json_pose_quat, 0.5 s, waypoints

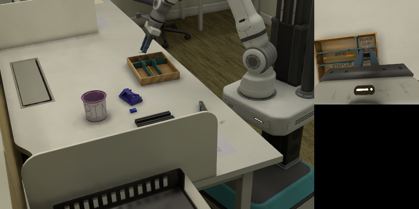R 283 -505 83, 41 -17 -89, -36 -93 1, 19. Base. Camera 1335 1058 870, -50 -70 -50, -80 60 -5
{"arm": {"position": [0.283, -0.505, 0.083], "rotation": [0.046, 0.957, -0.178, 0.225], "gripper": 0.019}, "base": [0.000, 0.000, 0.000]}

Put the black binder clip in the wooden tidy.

{"arm": {"position": [0.277, -0.505, 0.075], "rotation": [0.036, 0.962, -0.165, 0.214], "gripper": 0.000}}
